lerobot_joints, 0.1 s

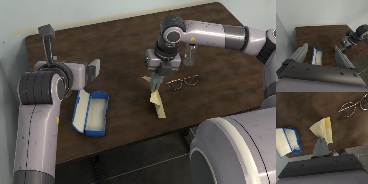R joints 87 81 -79 107 -87 89 81, 408 -419 98, 14 9 -99, -81 -56 -16, 2. L joints 92 -8 -59 59 -98 57 -6, 534 -201 305, 29 -82 -50, -94 -34 2, 92. Torso joints 222. Camera 185 225 790, 27 -62 -73, -90 -43 3
{"right_j1.pos": 86.9, "right_j2.pos": 81.4, "right_j3.pos": -78.8, "right_j4.pos": 106.9, "right_j5.pos": -86.7, "right_j6.pos": 88.6, "right_j7.pos": 81.0, "right_grip.pos": 2, "left_j1.pos": 91.9, "left_j2.pos": -7.9, "left_j3.pos": -59.0, "left_j4.pos": 59.0, "left_j5.pos": -98.2, "left_j6.pos": 57.2, "left_j7.pos": -6.2, "left_grip.pos": 98, "t1.pos": 222.4}

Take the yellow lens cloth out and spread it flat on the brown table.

{"right_j1.pos": 83.3, "right_j2.pos": 80.6, "right_j3.pos": -79.9, "right_j4.pos": 106.4, "right_j5.pos": -87.5, "right_j6.pos": 78.9, "right_j7.pos": 81.0, "right_grip.pos": 4, "left_j1.pos": 91.9, "left_j2.pos": -7.9, "left_j3.pos": -59.1, "left_j4.pos": 59.0, "left_j5.pos": -98.2, "left_j6.pos": 57.2, "left_j7.pos": -6.2, "left_grip.pos": 98, "t1.pos": 222.4}
